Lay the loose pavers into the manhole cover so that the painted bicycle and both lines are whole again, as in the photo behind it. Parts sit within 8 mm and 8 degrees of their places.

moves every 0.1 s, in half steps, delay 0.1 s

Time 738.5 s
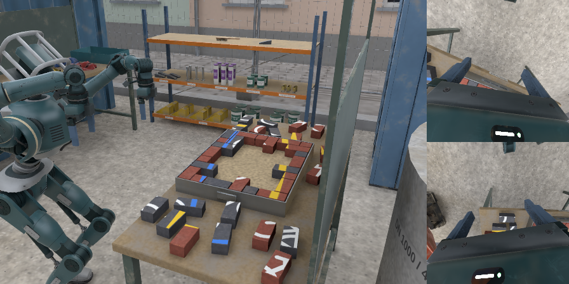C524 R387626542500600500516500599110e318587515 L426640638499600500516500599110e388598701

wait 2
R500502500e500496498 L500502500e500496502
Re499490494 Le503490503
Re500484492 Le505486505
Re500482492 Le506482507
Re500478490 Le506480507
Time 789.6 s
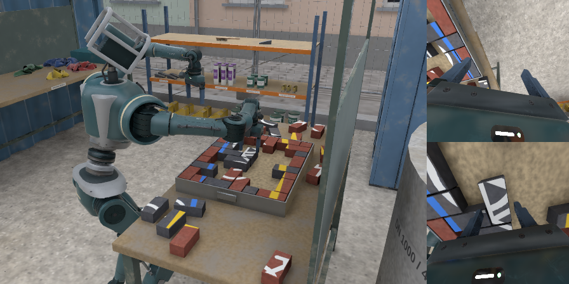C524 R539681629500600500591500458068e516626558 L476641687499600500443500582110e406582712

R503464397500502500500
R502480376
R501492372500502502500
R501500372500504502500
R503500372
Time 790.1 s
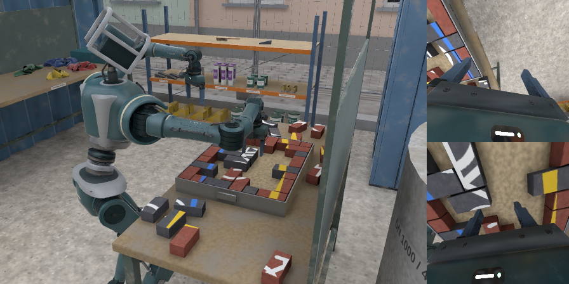C524 R540673600500600501590500457068e513622533 L476640687499600500443500582110e406582712

R503500372498502502500
R503500372498504500500
R501502372
R501502372500504500500
R504500374
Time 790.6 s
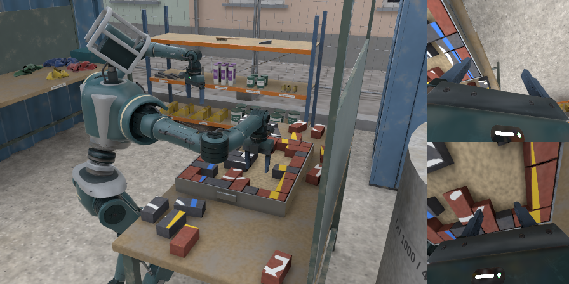C524 R541674566501600500589500454068e498620507 L476640687499600500443500582110e406582712

R503500372500504502500
R503500372
R501500372500504500500
R503500372e444492462
R503500372498502500500
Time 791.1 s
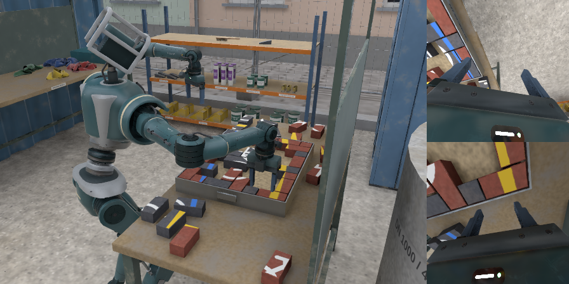C524 R542674535500600501587500451068e480615491 L476640687499600500443500582110e406582712

R504502374500504500500
R501502372
R501500372500504500500
R503500372
R503500372498502500500e491504496
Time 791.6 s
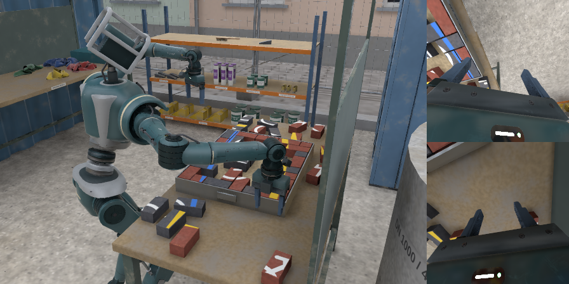C524 R543674497500600501586501448068e469613485 L476640687499600500443500582110e406583712

R504502374498502500500e504508501
R504508374e516506507
R505514378500502498500e527508510
R504528401
R503538432498502500500
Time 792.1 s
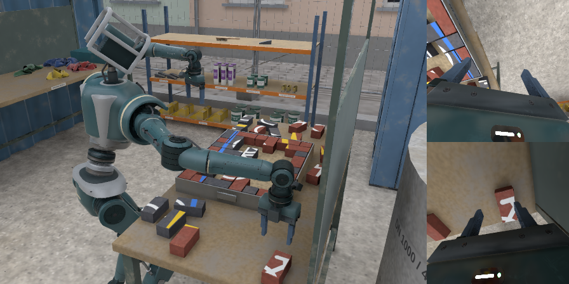C524 R544676464500600501585500447068e471615486 L476640687499600500443500582110e406583712

R502532465
R504516489
R502506500
hold
hold
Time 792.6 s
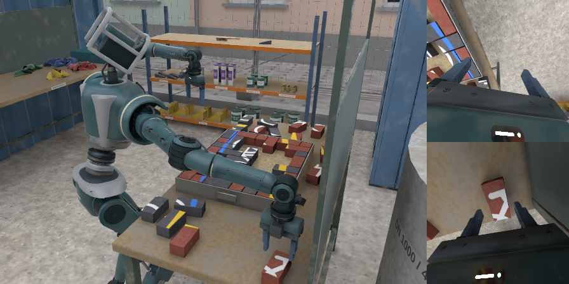C524 R544681457499600500584501446068e477616489 L476640687499600500443500582110e406582712

hold
hold
R498510498500498498500
R498522498500496498500
R498530498500496500500
R500532500
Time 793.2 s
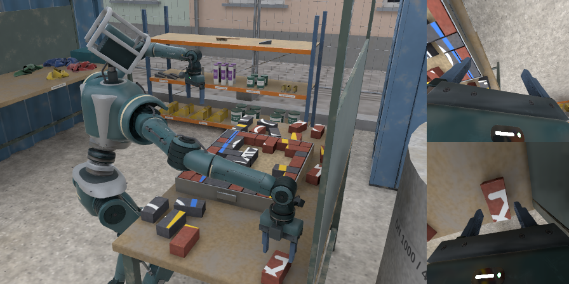C524 R544684457500600500585500447068e476616488 L476640687499600500443500582110e406582712

R500528500500498500500
R500522500
R500514500
R500508500
hold
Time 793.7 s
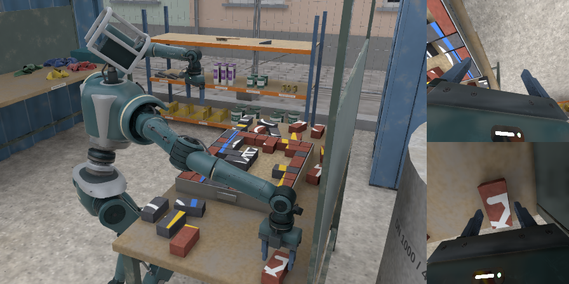C524 R544690457500600500586500449068e478617490 L476640687499600500443500582110e406582712

R500500500
R500500500500500500473
hold
hold
hold
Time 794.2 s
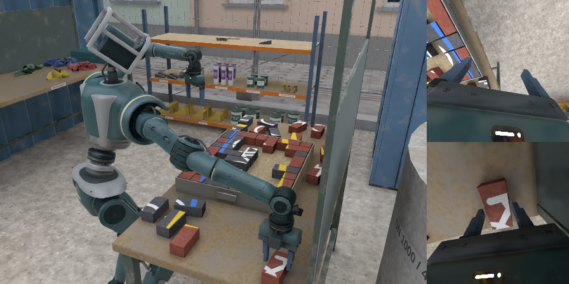C524 R544691457500600500586500449055e478617490 L476640687499600500443500582110e406582712

hold
hold
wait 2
R500466500
R499432504
R500402516500502500500
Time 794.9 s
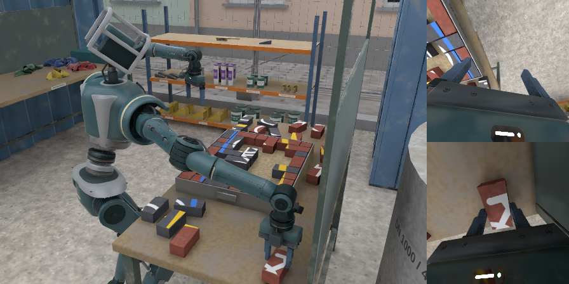C524 R544687457500600500586500449052e478617489 L477641687499600500443500582110e406583712

R502392536500504500500
R508412572500510500500
R511444602502518500500e479500490
R513472620502524500500
R512488624500530500500
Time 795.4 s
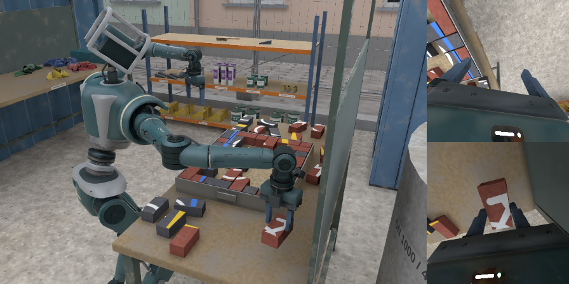C524 R545666474500600500580500441052e471614486 L476640687499600500443500582110e406582712

R513496628500534500500
R514498630500536500500
R513498628502534500500
R513498626502534500500
R512496624500534500500
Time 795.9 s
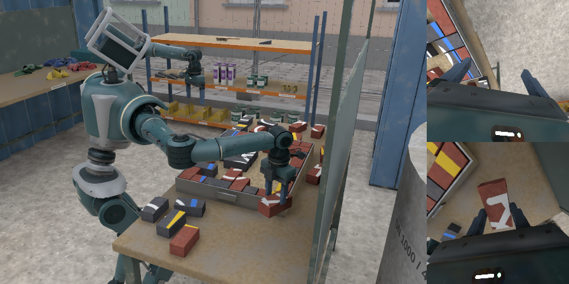C524 R548666508500600500559500419052e475614488 L476640687499600500443500582110e406582712

R513496626500536500500
R513496626500536500500
R513496626500534500500
R512496624500534500500
R512496624500534500500
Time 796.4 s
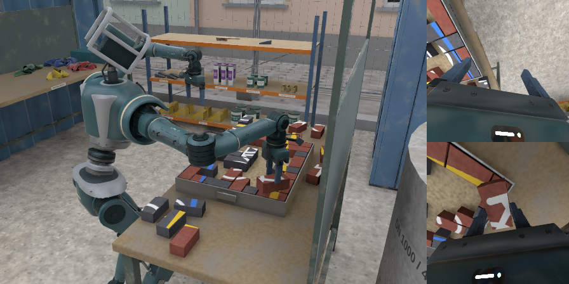C524 R552666541500600500531500405052e489617497 L476640687499600500443500582110e406582712

R514496624500536498500e562506566
R515496626500536498500e560504574
R512494624500534500500e558506583
R512496624500534500500e553504588
R512496624502534498500
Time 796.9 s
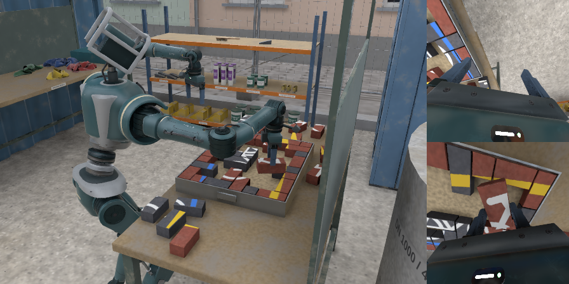C524 R555666575499600500499500400052e505620516 L476641687499600500443500582110e406583712

R513496626502534498500
R512496624500534500500
R513496626500534500500
R512500624500530498500
R511504621502524498500
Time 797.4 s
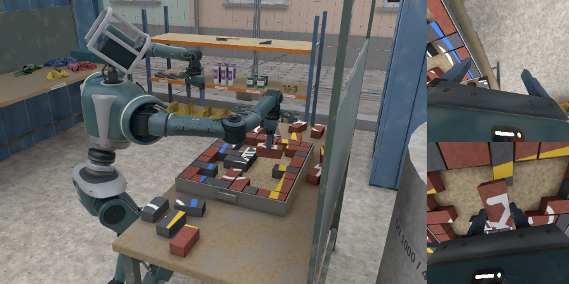C524 R558666608499600500468500405052e515620544 L476641687499600500443500582110e406582712

R510516598502516498500
R508524572500508498500
R504522536
R503512512
hold
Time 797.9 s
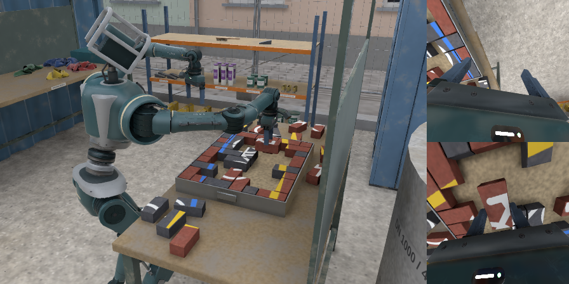C524 R560672628500600500459500409052e516621567 L476641687499600500443500582110e406582712

hold
hold
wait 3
R502506502
R505516503
R504520501
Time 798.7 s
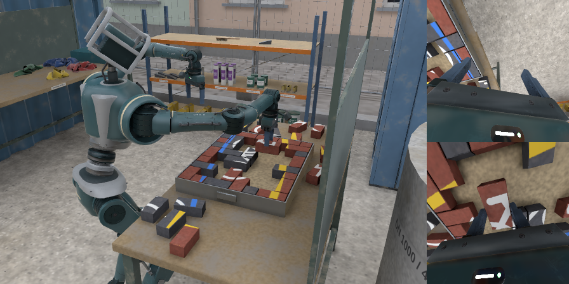C524 R561673628500600500459500409052e516622568 L476641687499600500443500582110e406582712

R502516500
R500520500500502500500
R498526500
R498530500
R500528500
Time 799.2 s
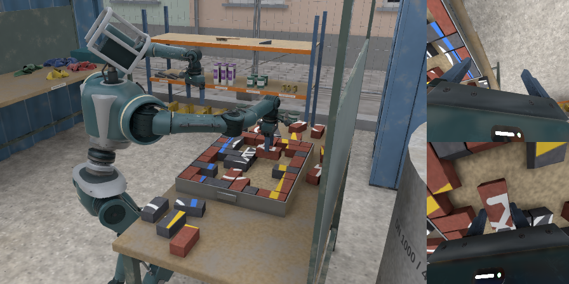C524 R561680628500600500458500409052e515625569 L476641687499600500443500582110e406582712

R500524500
R500518500
R498510500
R500502500
R500498500
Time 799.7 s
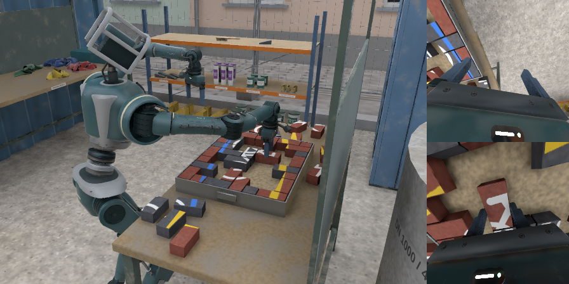C524 R561686628500600500458500409052e515628569 L476641687499600500443500582110e406582712

hold
hold
R500500500500500500516
hold
hold
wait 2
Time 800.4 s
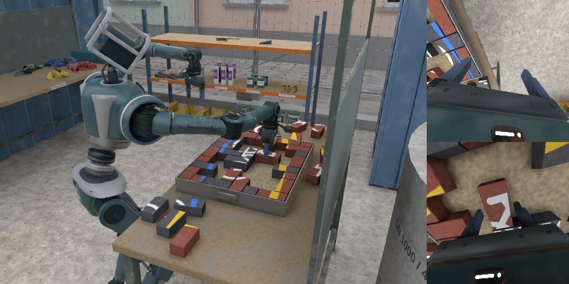C524 R561686628500600500458500409068e515628569 L476640687499600500443500582110e406582712

hold
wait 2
R498464498
R496426493
R487400470
R475402444
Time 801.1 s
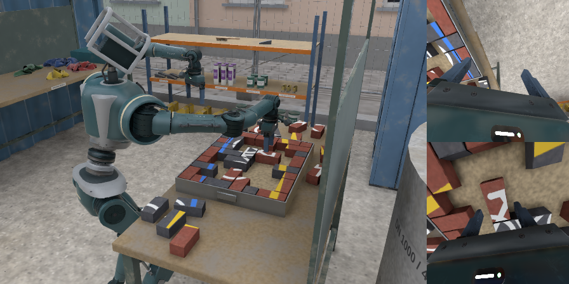C524 R560676627500600500458500409068e515625568 L476641687499600500443500582110e406582712

R464424416
R453454394
R446480381
R445496377
R445502377
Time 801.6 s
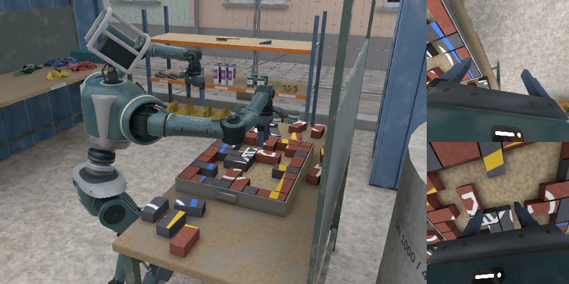C524 R549661602501600500458501409068e515619540 L476640687499600500443500582110e406583712

R446502379
R451502392
R460502415
R477504452
R492502483
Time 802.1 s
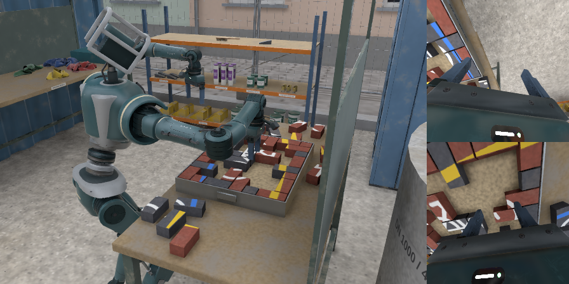C524 R538661575501600500458501409068e502619511 L476640687499600500443500582110e406583712

hold
R500500500500500502500
hold
hold
hold
B500501495
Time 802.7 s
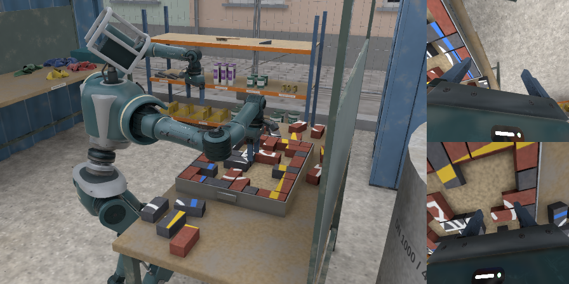C524 R537661574500600500458500409068e501619510 L476640687499600500443500582110e406582712

B502503487
B504505477
B507506467
B508508458
B510510450
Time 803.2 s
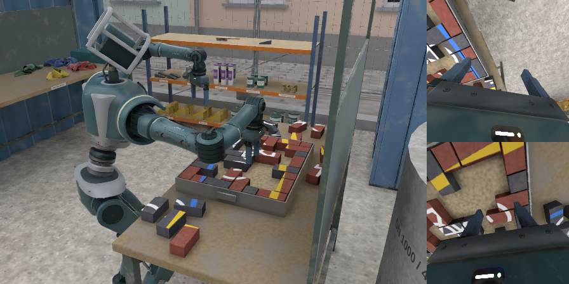C524 R535661566500600500451500413068e495619506 L483640683499600500449500586110e413582713

B511511443
B512512436
B513513430
B515514425
B516514422
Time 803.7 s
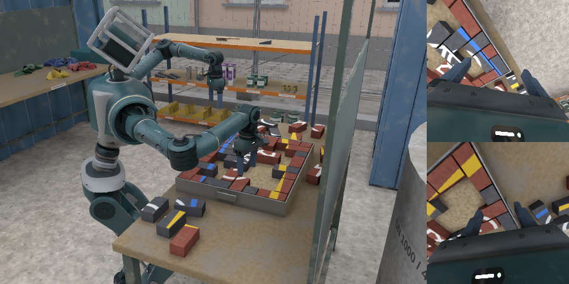C524 R527661544500600500433500426068e475619494 L503640669499600500470500596110e440582715

B516515419
B516515417
B516515417
B516515418
B516515420
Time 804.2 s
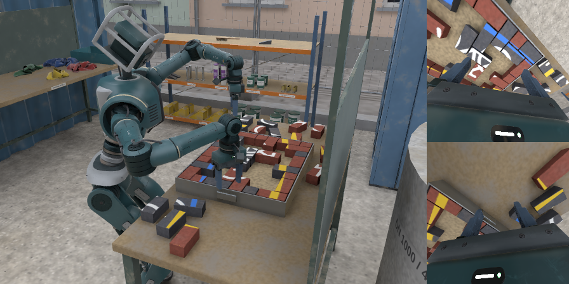C524 R509661518500600500414500450068e445619486 L523640645499600500500500600110e477582707

B515514423
B514513428
B513512433
B512511439
B510510446
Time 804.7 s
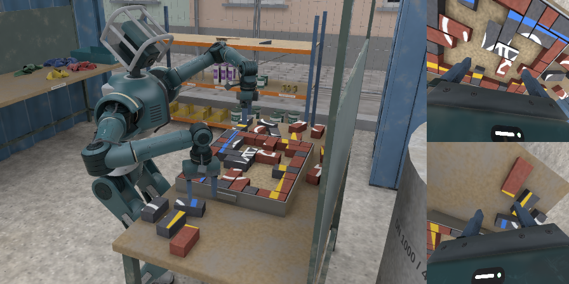C524 R486662501500600500403500475068e415619487 L535640619499600500527500596110e507582691

B508509454
B507507462
B505505472
B504504481
B502502491
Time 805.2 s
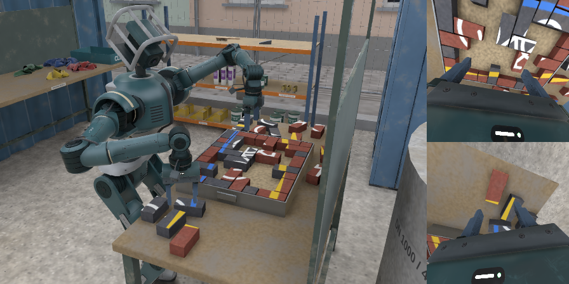C524 R473662494500600500401500489068e399619492 L538641604499600501541500591110e522582678

hold
hold
hold
hold
R503508495500478500500 L502508526500494500500
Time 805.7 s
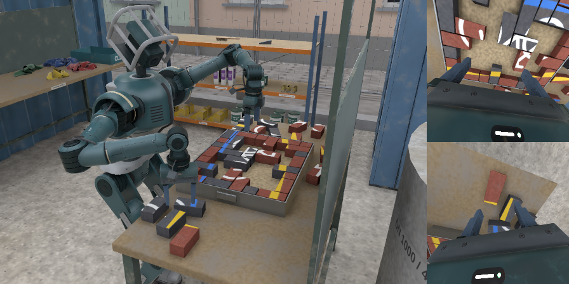C524 R472661494500600500401500490068e397619492 L538640603499600500542500591110e524582676

R504516491500454500500 L506520554500486500500
R504518491500434500500 L509538576500474500500
R503518493500420500500 L510554586500466500500
R503520493500414500500 L508564588500462500500e491526584
R503520495500414500500 L509566584500464500500e487526577
